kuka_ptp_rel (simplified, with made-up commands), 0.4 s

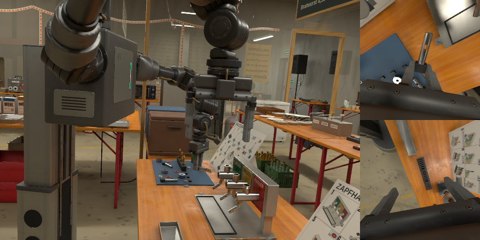R joints 140 47 -134 122 -70 25 -124, 437 -360 1170, 0 0 -100, 99 17 0, 110. L joints 83 56 -116 117 -63 -17 -61, 390 373 875, 0 0 -100, -47 -88 0, 25. Torso joints 824. Base. Camera 409 -989 1287, -8 99 -15, 99 9 7

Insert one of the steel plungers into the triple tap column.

R: PTP_REL {A1 -0.23, A2 0.04, A3 -0.06, A4 0.02, A5 0.13, A6 -0.25, A7 0.02}
L: PTP_REL {A1 3.71, A2 -16.39, A3 3.73, A4 6.26, A5 -7.93, A6 2.40, A7 52.06}
L: GRIP(17.3)
SET_torso({t1 1.7})
